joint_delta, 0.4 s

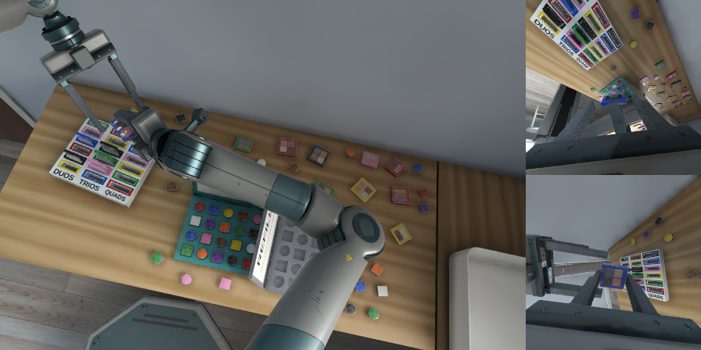R joints 64 33 -69 121 -130 55 122, 610 50 262, 43 69 -58, -37 -45 -82, 57. L joints 92 27 -92 75 127 -85 95, 626 70 282, -37 -43 -82, 76 -65 0, 88. Torso joints 711. Camera 251 -254 978, 38 -2 -93, 14 -99 7

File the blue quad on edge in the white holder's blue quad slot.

R501493504493500501504489 L500500501499501498500465
